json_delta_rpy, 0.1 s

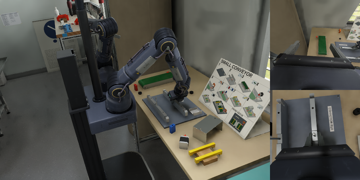R 412 -143 41, 0 55 -83, 100 1 1, 16. L 199 299 414, 86 7 -50, 4 -100 -8, 110. Base. Camera -131 -1217 789, 23 85 -47, 94 -32 -11

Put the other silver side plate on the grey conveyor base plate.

{"right": {"position": {"x": -0.1, "y": 0.0, "z": -2.7}, "grip": 0.00}}
